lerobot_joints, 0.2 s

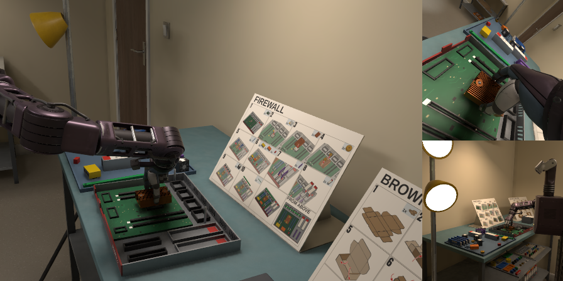R joints 102 101 -115 83 127 -71 -89, 309 -485 46, 0 -1 -100, 49 87 -1, 51, tips 13 9 104, 20 72 105, 5 72 105, -8 36 47, -18 35 42. Torso joints 648. Base. Camera -354 -1190 554, 74 58 -34, 63 -78 4
{"j1.pos": 101.6, "j2.pos": 101.1, "j3.pos": -115.3, "j4.pos": 83.4, "j5.pos": 127.2, "j6.pos": -71.5, "j7.pos": -89.0, "grip.pos": 63, "thumb_x.pos": 12.7, "thumb_y.pos": 8.5, "thumb_z.pos": 104.5, "index_x.pos": 20.2, "index_y.pos": 71.9, "index_z.pos": 105.5, "middle_x.pos": 5.4, "middle_y.pos": 72.2, "middle_z.pos": 105.2, "ring_x.pos": -8.1, "ring_y.pos": 36.2, "ring_z.pos": 46.7, "little_x.pos": -18.5, "little_y.pos": 34.8, "little_z.pos": 42.4, "t1.pos": 647.8, "forward.pos": 0.0, "left.pos": 0.0, "turn_left.pos": 0.0}

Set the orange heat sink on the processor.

{"j1.pos": 101.3, "j2.pos": 100.8, "j3.pos": -116.3, "j4.pos": 83.1, "j5.pos": 127.8, "j6.pos": -70.5, "j7.pos": -89.8, "grip.pos": 45, "thumb_x.pos": 13.6, "thumb_y.pos": 27.4, "thumb_z.pos": 101.7, "index_x.pos": 18.9, "index_y.pos": 63.0, "index_z.pos": 104.9, "middle_x.pos": 5.5, "middle_y.pos": 62.5, "middle_z.pos": 103.3, "ring_x.pos": -8.2, "ring_y.pos": 36.4, "ring_z.pos": 46.7, "little_x.pos": -18.2, "little_y.pos": 34.8, "little_z.pos": 42.4, "t1.pos": 647.8, "forward.pos": 0.0, "left.pos": -0.1, "turn_left.pos": 0.0}
